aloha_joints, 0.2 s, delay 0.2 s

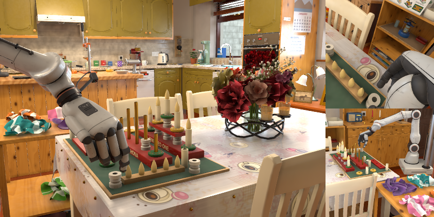R joints 5 -3 116 -37 37 57, 630 -69 848, 20 19 -96, 68 -74 -1, 27, tips 21 33 176, 22 101 178, 9 62 105, -14 57 94, -30 55 84. Torso joints 279. Camera 695 -863 1136, 8 98 -18, 100 -9 -1
[0.083, -0.044, 2.030, -0.640, 0.645, 1.002, 0.20, 0.021, 0.033, 0.176, 0.022, 0.101, 0.178, 0.009, 0.062, 0.105, -0.014, 0.057, 0.094, -0.030, 0.055, 0.084, 0.279]

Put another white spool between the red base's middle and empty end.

[0.083, -0.019, 2.068, -0.676, 0.581, 1.080, 0.20, 0.021, 0.032, 0.176, 0.022, 0.100, 0.178, 0.009, 0.062, 0.105, -0.014, 0.057, 0.093, -0.030, 0.055, 0.084, 0.279]
